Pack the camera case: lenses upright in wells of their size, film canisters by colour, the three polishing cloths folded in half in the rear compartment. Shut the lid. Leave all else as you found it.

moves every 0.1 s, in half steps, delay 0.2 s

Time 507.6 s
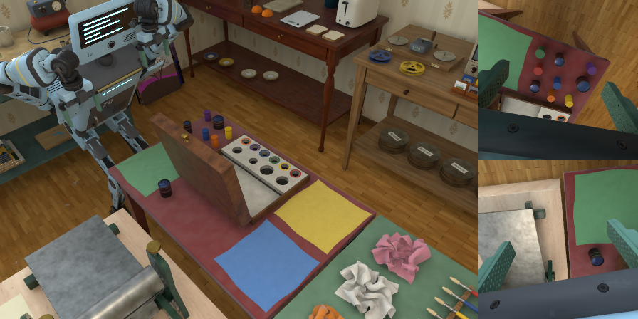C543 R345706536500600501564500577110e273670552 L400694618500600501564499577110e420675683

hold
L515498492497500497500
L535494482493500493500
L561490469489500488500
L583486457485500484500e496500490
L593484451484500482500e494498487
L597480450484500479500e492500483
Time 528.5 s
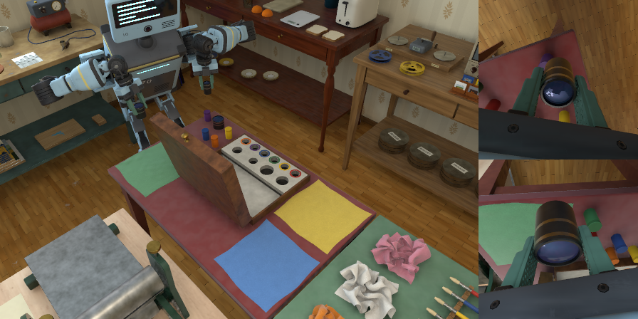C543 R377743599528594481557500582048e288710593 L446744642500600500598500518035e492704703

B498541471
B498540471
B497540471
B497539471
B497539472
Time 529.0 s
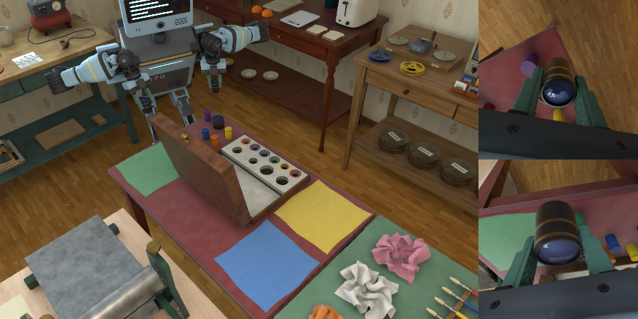C543 R383743610526594477567500574048e293710613 L457744644500600500600500506035e508704699

B498539472
B498538472
B497537473
B497536474
B498535474
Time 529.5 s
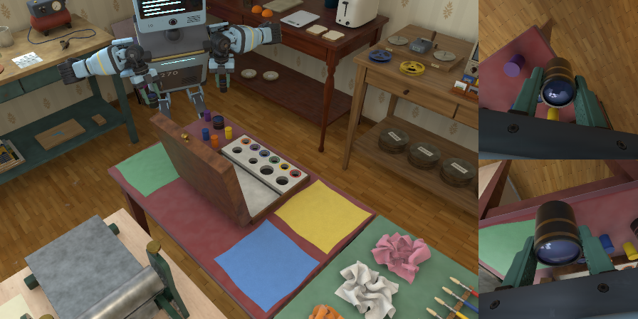C543 R389743619523594475574500567048e300710632 L466744645500600500600500495035e523704694

B498534475
B498533476
B497531478
B497530478
B498529479
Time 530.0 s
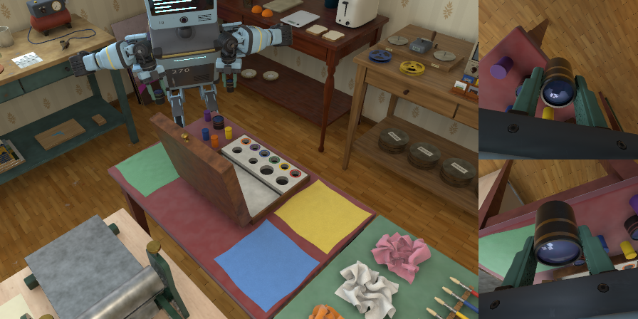C543 R394743626521594473580500559048e307710648 L474744645500600500599500485035e535704688

B498527481
B498525482
B498523483
B499521485
B499519486
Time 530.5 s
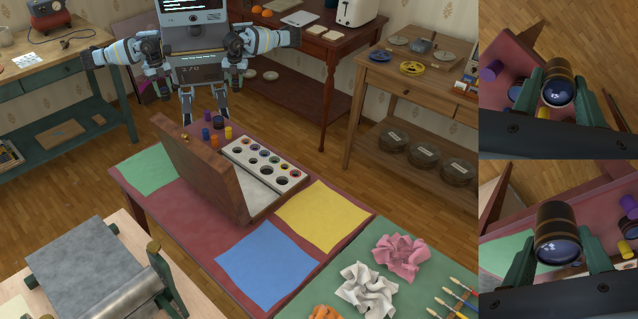C543 R400743632518594471585500553048e315710660 L480744644500600500598500478035e545704683

B498518487
B498516488
B499513490
B499511492
B499510494
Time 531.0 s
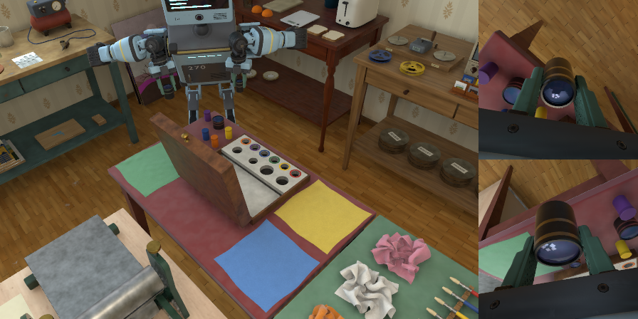C543 R403743635517594470587500549048e320710668 L484744644500600500596500473035e551704679

B500508495
B500505496
hold
hold
hold
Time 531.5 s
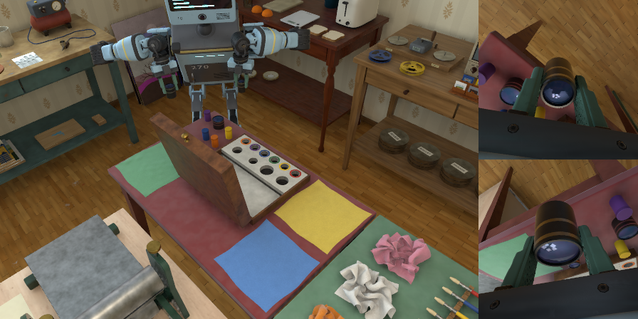C543 R405743636516594470588500547048e323710671 L486744643500600500596500471035e554704677

hold
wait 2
B500501499
B501503498
B502506496
B503508495
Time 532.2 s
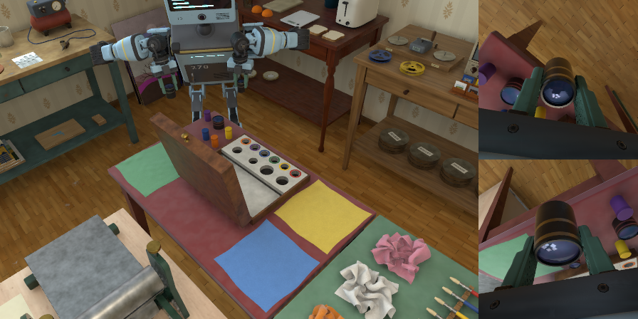C543 R405743636516594470588500547048e323710672 L486744643500600500596500471035e554704677

B503509494
B504511493
B505513491
B505515490
B506517489
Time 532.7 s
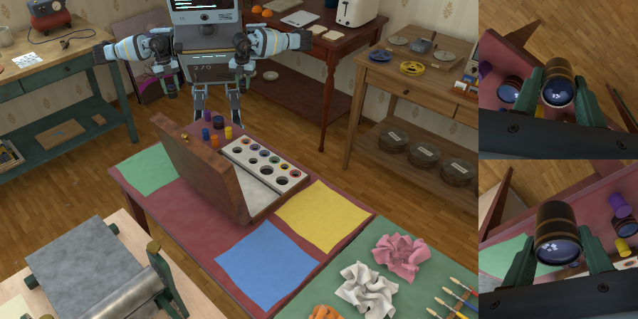C543 R407743636516594470589500545048e326710673 L488744641500600500595500469035e557704673

B507518488
B507520486
B508522485
B508523485
B509525483
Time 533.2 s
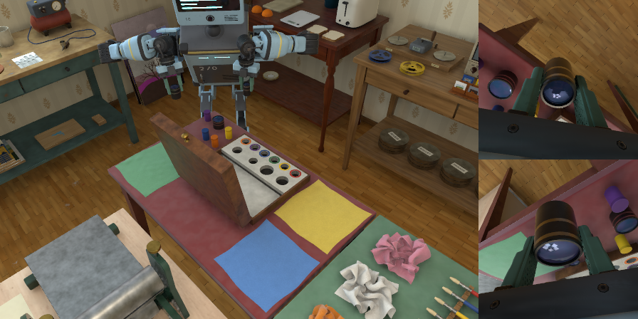C543 R411743634514594469591500541048e332710675 L493744635500600500593500465035e563704665

B510526482
B510528481
B510529481
B511530480
B512531479
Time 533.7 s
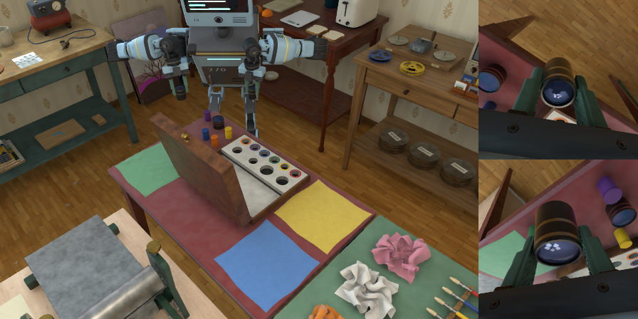C543 R418743632512594468594500534048e341710678 L499744627500600500591500458035e571704653

B512533477
B513534477
B513535476
B513536476
B513537475
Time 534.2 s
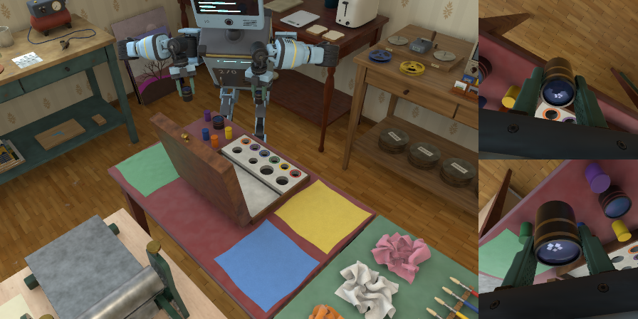C543 R426743628509594467596500526048e352710680 L507744617500600500587500451035e580704636

B514537475
B514538475
B514539474
B515539473
B515539473
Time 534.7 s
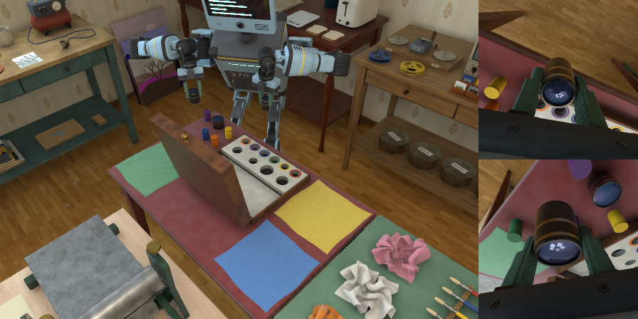C543 R434743623506594466599500517048e366710682 L514744604500600500582500443035e588704617

B515540474
B515540473
B515540473
B515540473
B514540473
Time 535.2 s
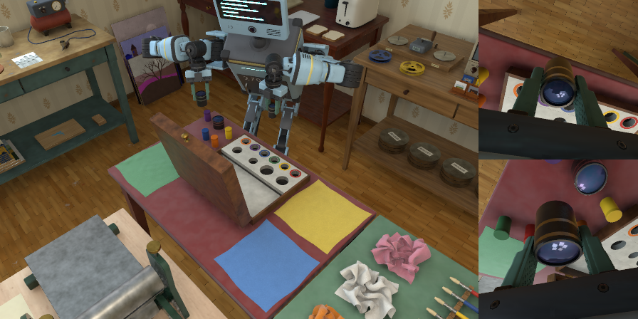C543 R443743617503594466600500507048e381710683 L520744590500600500576500435035e595704595

B514540473
B515540473
B515539474
B515539474
B514538474
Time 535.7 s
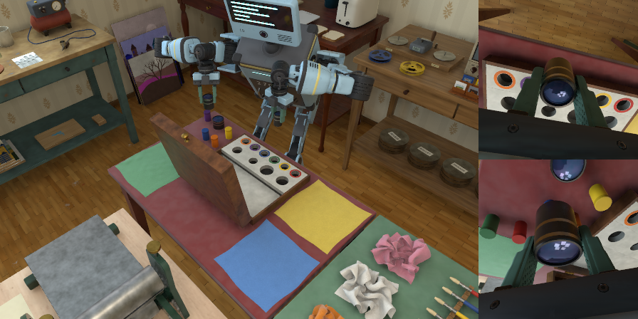C543 R451743610499594466600500496048e396710682 L524744575500600500568500427035e600704572

B514537474
B514537475
B513536476
B513536476
B513535477
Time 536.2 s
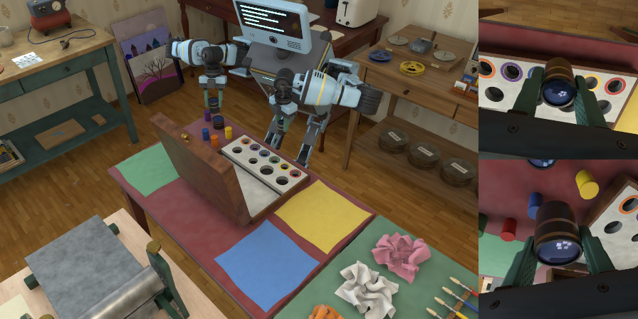C543 R457743602496594466599500487048e410710679 L527744560500600500561500421035e602704550

B512534477
B512532478
B511530479
B511530480
B511529481
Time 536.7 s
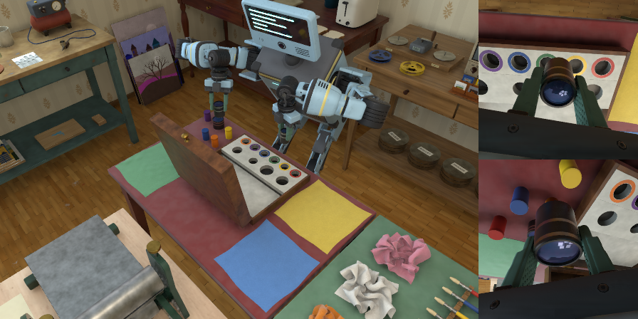C543 R462743595493594467598500478048e422710676 L529744547500600500554500416035e602704530

B510527482
B509526483
B508524484
B508522485
B508520486
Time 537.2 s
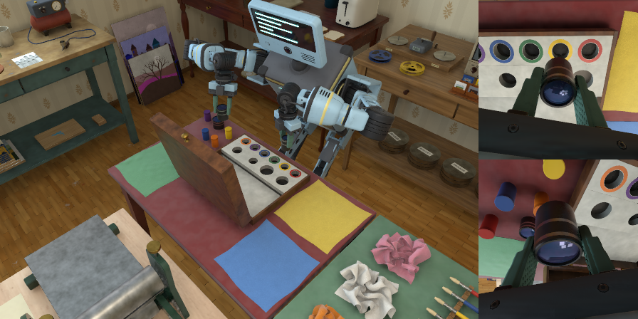C543 R466743589491594467596500471048e432710672 L529744537500600500548500412035e601704514

B507519487
B506517488
B505516489
B505514491
B504512492
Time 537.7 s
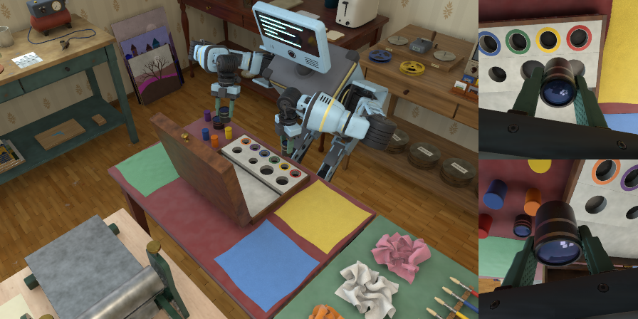C543 R469743585489594468594500467048e439710669 L529744529500600500543500410035e599704502

B504510493
B503508495
B502506496
B501504497
B501503498
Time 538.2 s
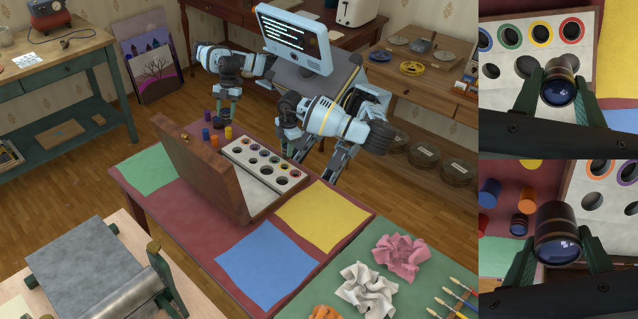C543 R470743582488594468593500464048e443710667 L528744525500600500541500409035e598704496

hold
hold
hold
hold
hold
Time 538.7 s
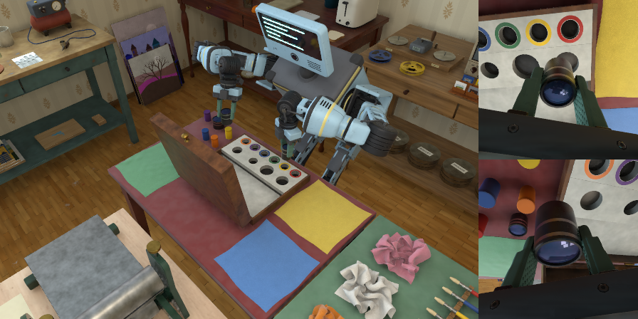C543 R470743582488594468593500464048e443710667 L528744524500600500541500409035e598704494

L485506511
L468512524
L450520537
L440524544
L435526548
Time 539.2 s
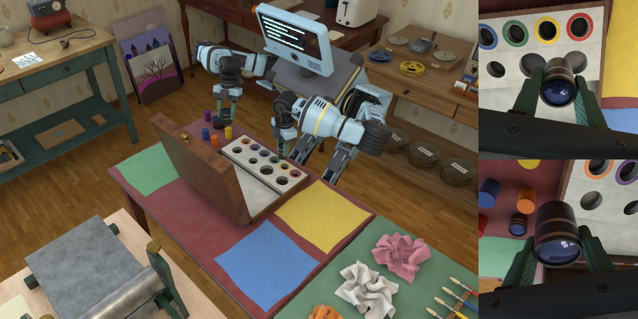C543 R470743582488594468593500464048e443710667 L523745528500600500541500409035e594704495

L435528548e431498528
L435528548
L437528546
L444538540
L456548532
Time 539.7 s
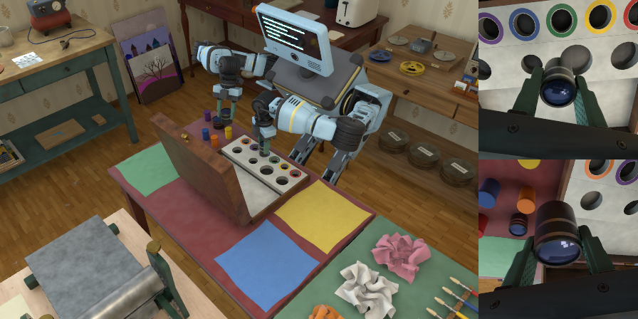C543 R470743582488594468593500464048e443710667 L508752539500600500541500409035e575704502

L472546520
L485538508
L496520501
hold
hold
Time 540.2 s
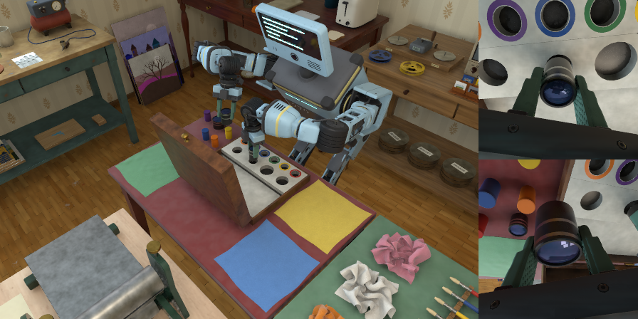C543 R470743582488594468593500464048e443710667 L497764547500600500541500409035e564710507

hold
L500500500
L500502497
L500506497
L500508497
L501510499
L500510500e500500500
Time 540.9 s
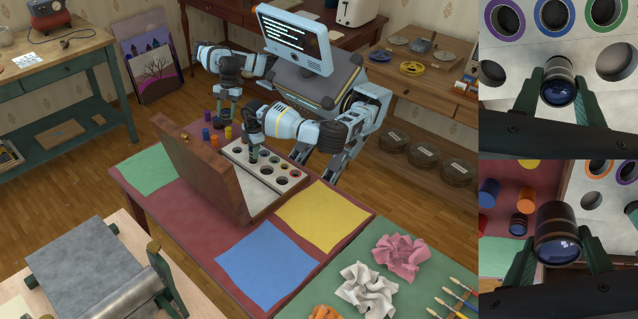C543 R470743582488594468593500464048e443710667 L497765546500600500540500409035e564711507

L500510500e500500500
L500508500
L500510500
L500510500
L500510500
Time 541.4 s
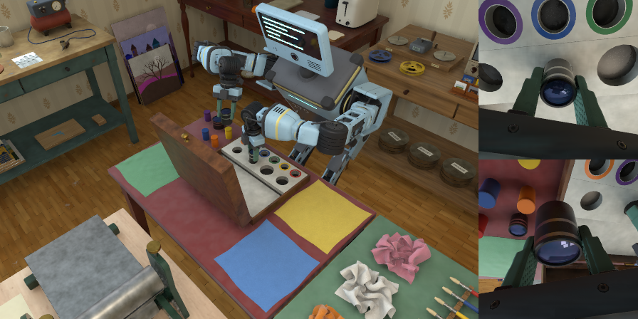C543 R470743582488594468593500464048e443711667 L497768546500600500540500409035e564712506

L500510500
L500510500
L500510500
L500508500
L500500500
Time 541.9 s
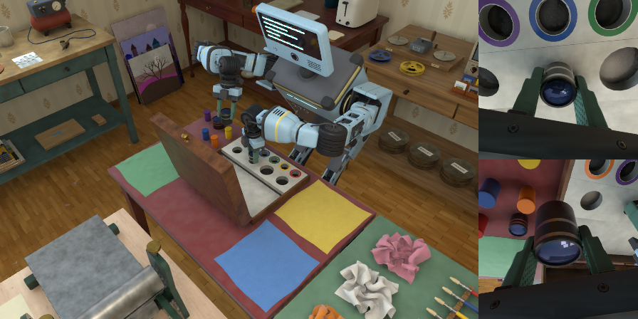C543 R470743582488594468593500464048e443710667 L497771546500600500540500409035e564714506

hold
hold
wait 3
L500500500500500500517
hold
hold
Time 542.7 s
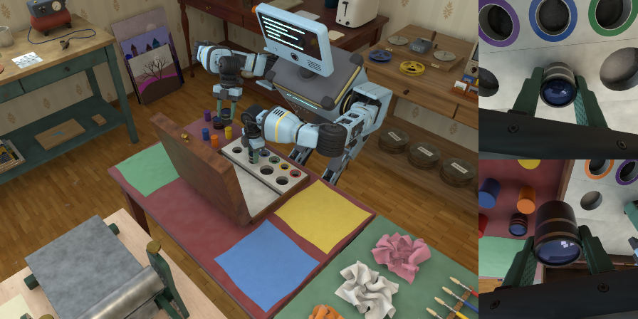C543 R470743582488594468593500464048e443710667 L497771546500600500540500409035e563714506

hold
hold
hold
L500476500
L501450499500500500538
L509430495
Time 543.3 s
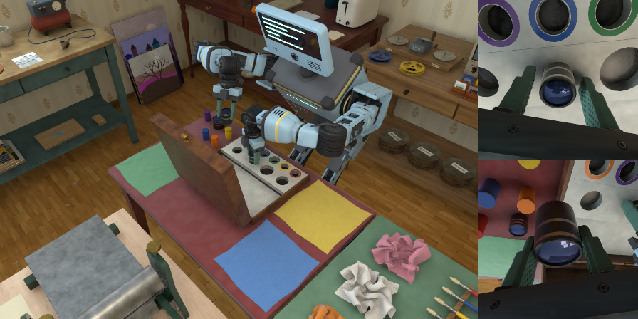C543 R470743582488594468593500464048e443710667 L497771546500600500540500409052e563714506

L518424487500498500500
L535434471500496500500e540468485
L553450454500492500500e561476472
L567462442500490500500e577482466
L571468438501490499500e580492466
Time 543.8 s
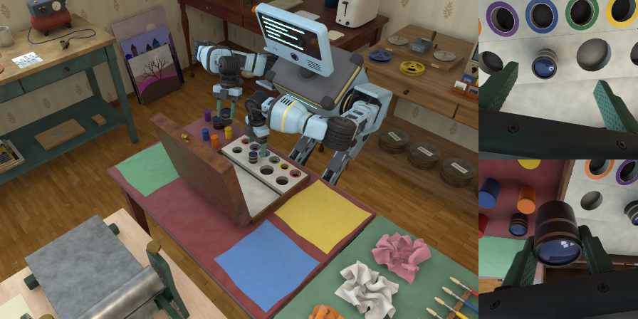C543 R470743582488594468593499464048e443710667 L503753541500600500543500410090e569706505

L572470437501490499500e582496469
L571472436500492500520e582498474
L570476434499492499500e580502478
L570480431499492499500e580508481
L569484430500492500500e579510485
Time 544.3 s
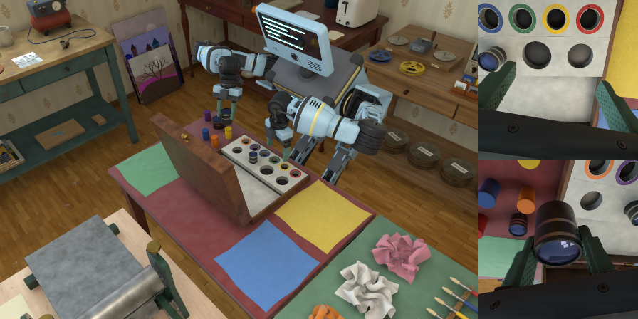C543 R470743582488594468593500464048e443711667 L522744524499600500551501414103e591704496

L569486427500492500500e577512490
L567486425499492499500e573512494
L566488427499494499500e568512498
L569486427500494500500
L567486428500492500500
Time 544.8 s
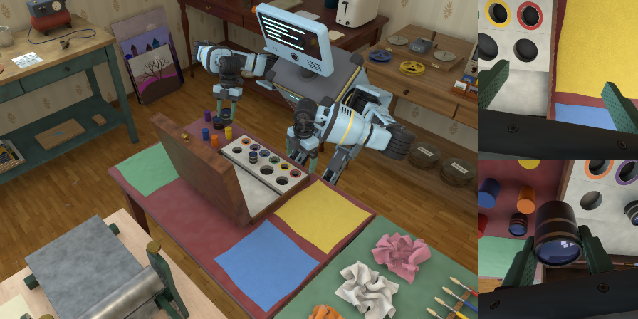C543 R470743582488594468593500464048e443710667 L541740505500600500557500418110e612707492

L567486425499492499500
L567486428499492499500
L567486428499492499500
L564486431500494500500e541506509
L551490446500496500500
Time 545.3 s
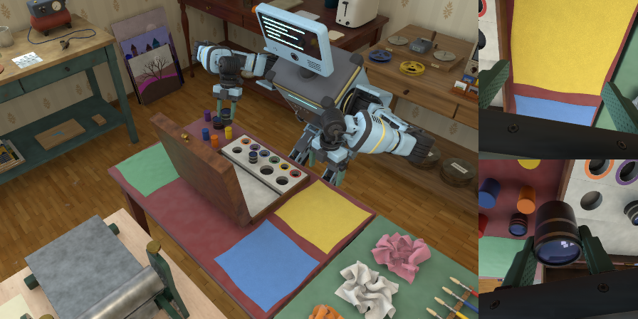C543 R470743582488594468593500464048e443710667 L559736485500600500562501422110e629711493

L536494462499496499500
L517496480
hold
L500500500
hold
